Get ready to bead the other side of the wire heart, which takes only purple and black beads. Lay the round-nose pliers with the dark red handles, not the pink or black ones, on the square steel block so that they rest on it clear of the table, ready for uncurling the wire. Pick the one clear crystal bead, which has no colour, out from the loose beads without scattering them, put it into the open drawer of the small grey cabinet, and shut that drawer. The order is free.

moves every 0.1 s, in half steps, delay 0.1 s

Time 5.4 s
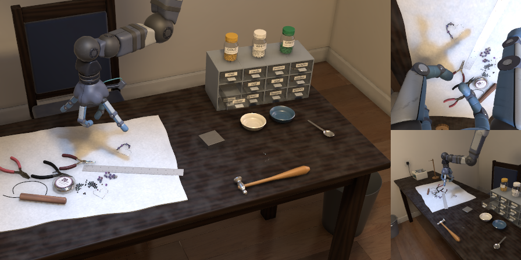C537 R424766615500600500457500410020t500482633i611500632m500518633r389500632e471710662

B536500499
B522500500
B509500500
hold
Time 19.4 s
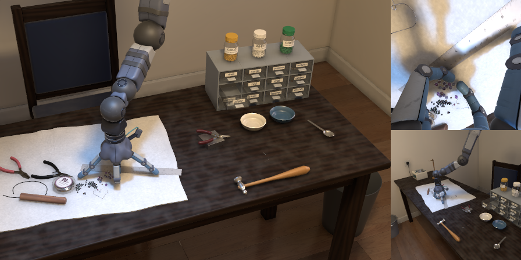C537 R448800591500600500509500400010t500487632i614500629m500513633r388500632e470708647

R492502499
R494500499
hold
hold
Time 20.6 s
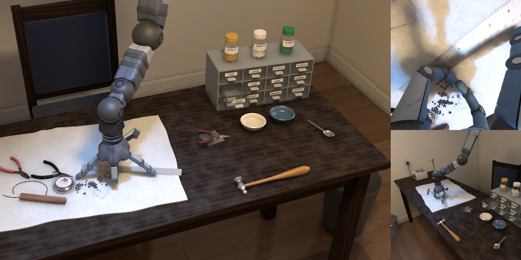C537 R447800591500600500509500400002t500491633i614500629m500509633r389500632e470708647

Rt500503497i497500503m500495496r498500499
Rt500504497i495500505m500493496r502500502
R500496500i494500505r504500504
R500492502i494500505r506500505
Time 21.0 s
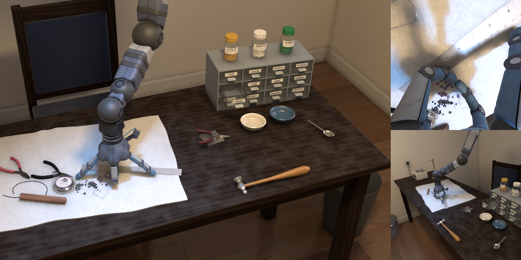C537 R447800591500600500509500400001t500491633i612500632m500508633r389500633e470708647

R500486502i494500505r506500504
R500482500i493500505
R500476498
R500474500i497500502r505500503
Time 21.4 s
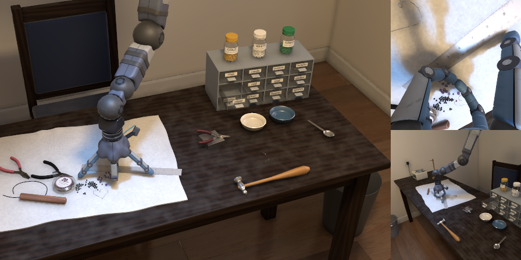C537 R447796591500600500509500400001t500491633i604500638m500508633r396500638e470709649

R500476500i497500502r507500504
R500480500
R500488500r505500503
hold
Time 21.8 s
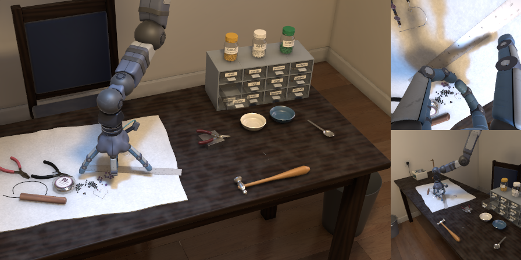C537 R447791591500600500509500400001t500491633i600500640m500508633r403500641e471709650

hold
R517484509
R535468520
R559456534
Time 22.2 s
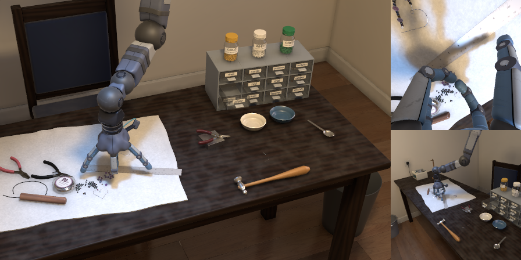C537 R449789592500600500509500400001t500491633i600500641m500508633r405500643e474711654

R570450542
R581452553500506500500
R584460560500514500500
R587468563500516498500
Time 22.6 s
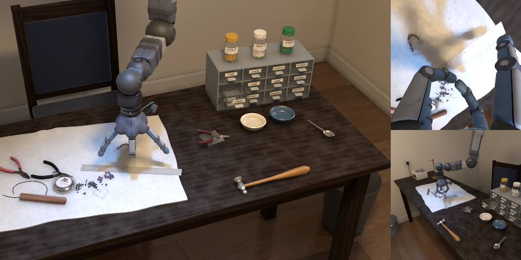C537 R464779602499600500506500400001t500491633i600500641m500508633r405500643e481715669

R587476565500518498500
R587478565502518498500
R587478565502518498500
R587478565500518500500
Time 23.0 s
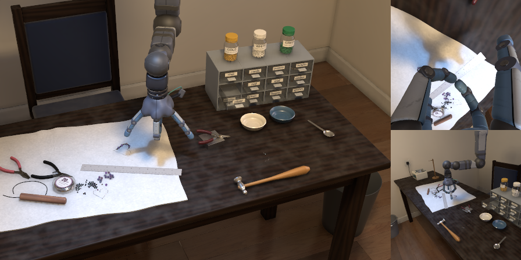C537 R483773616500600500493500400001t500491633i600500641m500508633r405500643e483715684

R589480567500518500500
R589478565500518498500
R587478565501518496500
R585480566500518498500
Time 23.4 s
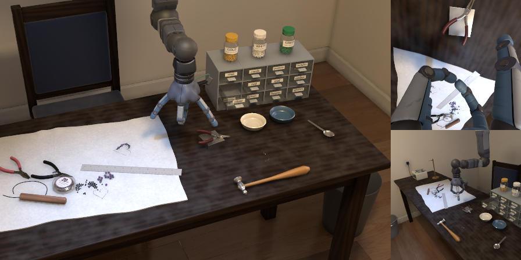C537 R504768631499600499478499402001t500491633i600500641m500508633r405500643e477714692

R584482570502518498500
R584486572502514498500
R581488576502512498500
R578492579500512498500
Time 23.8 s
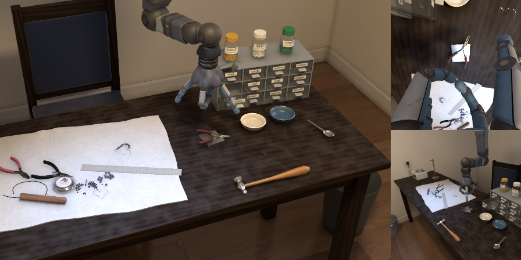C537 R519765644499600499468499405001t500491633i600500641m500508633r405500643e471714689

R576494583501510496500
R572496582503508496500
R567496576502508498500
R551498559502508500500
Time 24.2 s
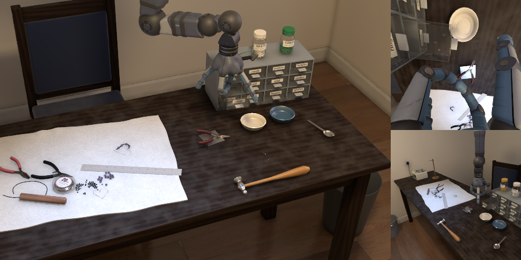C537 R536763663500600499461499408001t500491633i600500641m500508633r405500643e473715682

R536498540
R519500521502502498500
R509500509
hold
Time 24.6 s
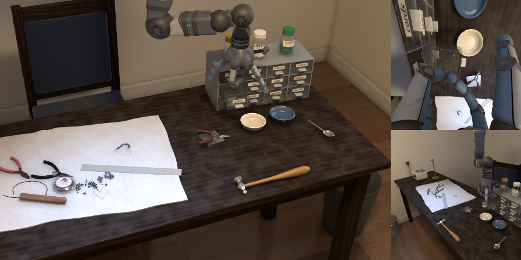C537 R541763669500600499459499409001t500491633i600500641m500508633r405500643e477715680

hold
hold
R499516506
R498532512500502500500
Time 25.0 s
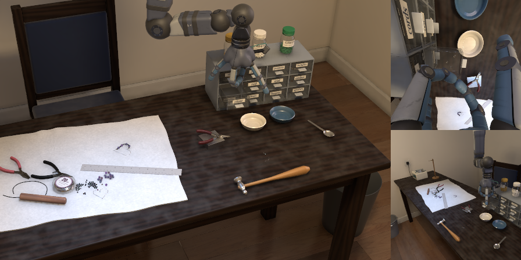C537 R541763669500600500459500409001t500491633i600500641m500508633r405500643e476715680

R497542518
R497542516500502500500
R498536512
R499528508
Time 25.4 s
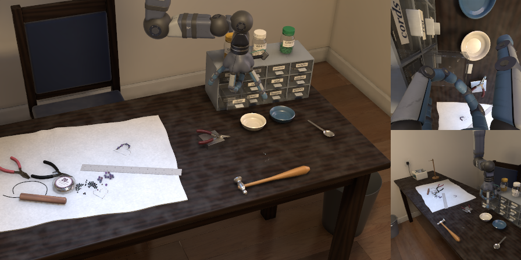C537 R541772672500600500457499410001t500491633i600500641m500508633r405500643e475715680

R499524506
R497520504
R500512502
hold
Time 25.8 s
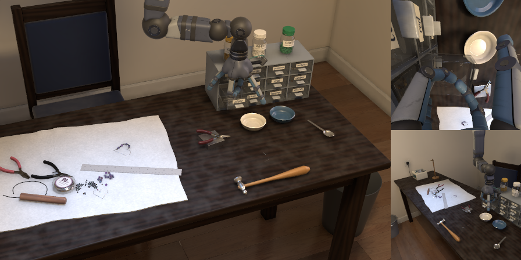C537 R540777673500600500457500410001t500491633i600500641m500508633r405500643e474715680

hold
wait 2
Rt500503498m500495497r501500500
Rt500501499m500498499
Rt500499500m500501500r499500500
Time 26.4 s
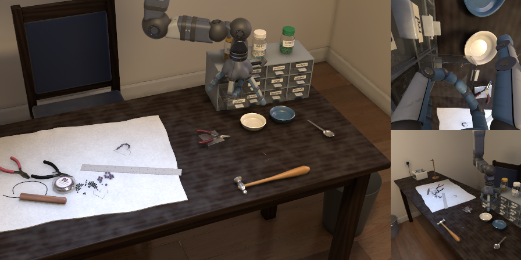C537 R541777674500600500457500410001t500491634i600500641m500508633r405500643e474715680

Rr499500500
Rt500499500m500502500
Rt500498500
Rt500496500m500505500
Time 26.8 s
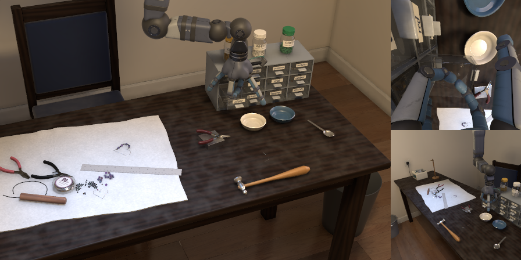C537 R541777674500600500457500410003t500490634i600500641m499509633r404500643e474715680

Rt500496500m500507501
hold
Rm501507502
hold
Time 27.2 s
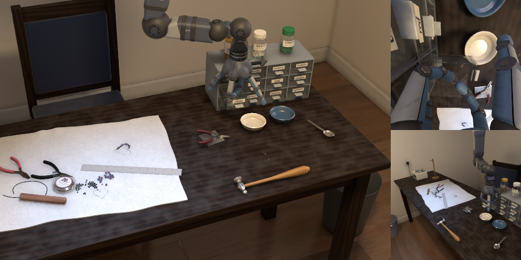C537 R541777674500600500457500410010t500486634i600500641m499511632r404500643e474715680

Rm502506502
hold
Rm502506503
hold
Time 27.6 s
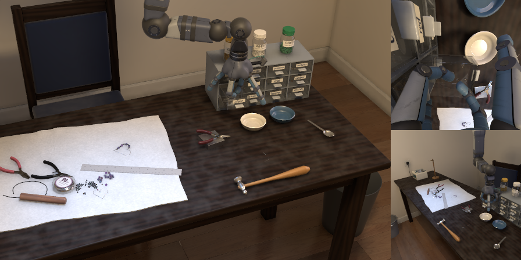C537 R541777674500600500457500410012t500485634i600500641m499513632r404500643e474715680

hold
Rm502506503
hold
hold
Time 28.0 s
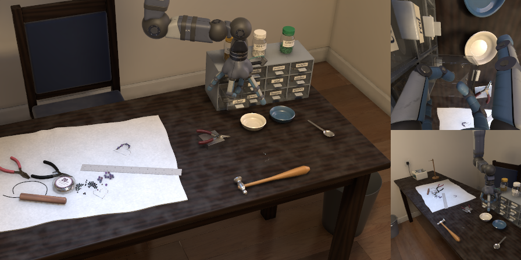C537 R541777674500600499457499410012t500485634i600500641m499514632r404500643e474715680

Rm502505504
hold
hold
Rm501504502
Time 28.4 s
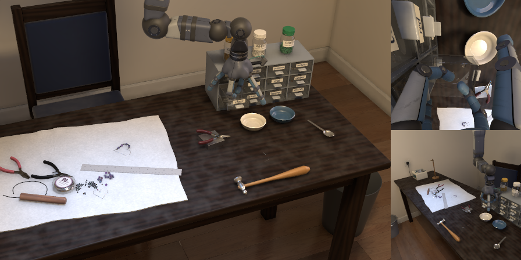C537 R541777674500600499457499410013t500485634i600500641m500515634r404500643e474715680

hold
R498498498m501503502
R501480494
R504462486m501502501
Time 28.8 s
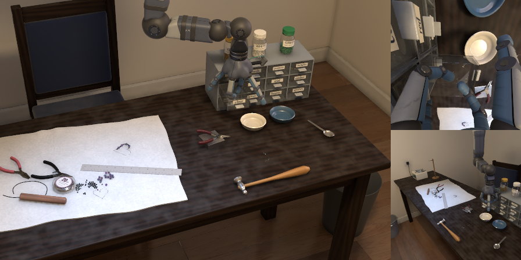C537 R540775673500600499457499410015t500485634i600500641m500517635r404500643e474715680

R515464456i505500497m500499499r494500496
R522480427t500501499i510500493m499497497r488500493
R524492425500490500500r487500492
R517498444500480500500r488500491
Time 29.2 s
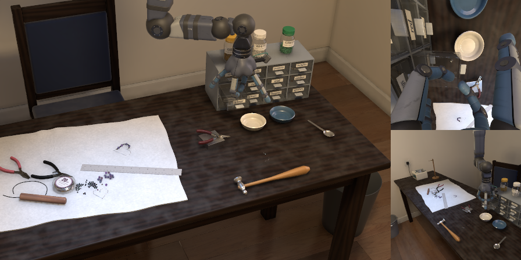C537 R544770663500600500458500409014t500486633i606500636m500515634r397500638e481715680

R512500461500472500500i505500496r493500494
R509502471498466500500i504500496m500499500
R508502477498464500500i504500496r495500495
R505504479500464500500i504500496
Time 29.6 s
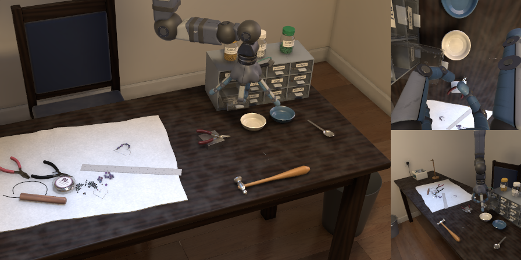C537 R546770655500600500479500402012t500486633i611500633m500514633r391500634e485715679

R508504477500464500500i504500496
R508504477498464500500i506500494r495500495
R505504479498464500500i504500496
R506504477500464500500
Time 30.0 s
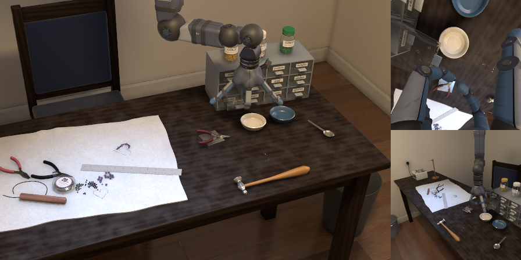C537 R548771650500600500506500400011t500486633i610500633m500514633r391500634e487715677

R509508471500468500500
R512514461500474500500
R517526444500484500500
R521534430i506500494
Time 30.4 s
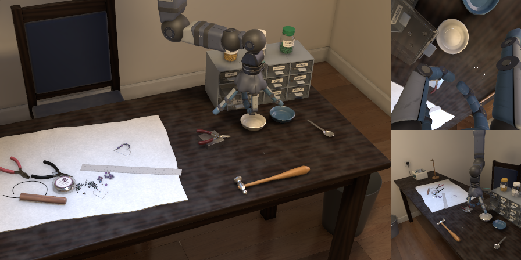C537 R550773643500600500528500404011t500486633i610500633m500514633r390500634e492715674

R518530438
R513522459
R505512481i504500496
R501504494
